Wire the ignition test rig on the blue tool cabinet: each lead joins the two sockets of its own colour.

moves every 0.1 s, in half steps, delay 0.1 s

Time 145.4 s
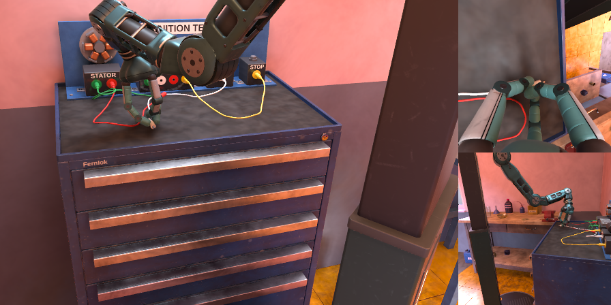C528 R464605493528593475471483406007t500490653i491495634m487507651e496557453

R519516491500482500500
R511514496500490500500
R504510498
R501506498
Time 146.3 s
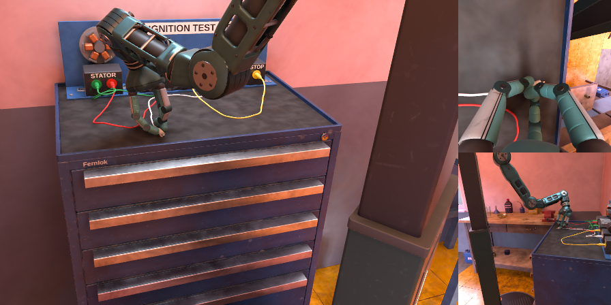C528 R467608492530593478480483403007t500490653i491495634m487507651e500560450

Rt500490498m492505499
Rt500490498
R500500500t500490498m496503500
Rt500494500m501499501
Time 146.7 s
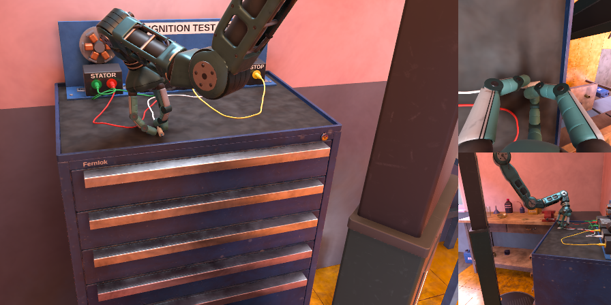C528 R467609492530593478480483403019t500480650i491495634m481511650e500560450

Rt500500502m505497502
Rt500506503m507496501
Rt500508504m508496501
Rt500508503m502499500
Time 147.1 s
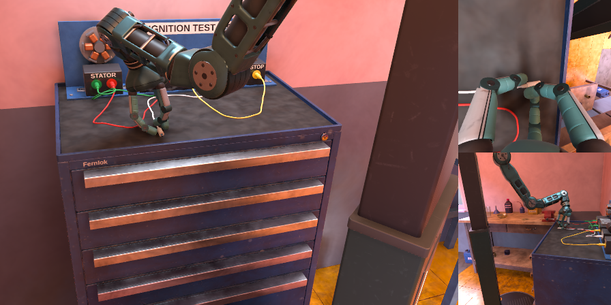C528 R467608492530593478480483403015t500480652i491495634m485508652e500560450

Rt500511501m499501500
Rt500511498m496503498
Rt500507496m492504499
Rt500496496m492504498
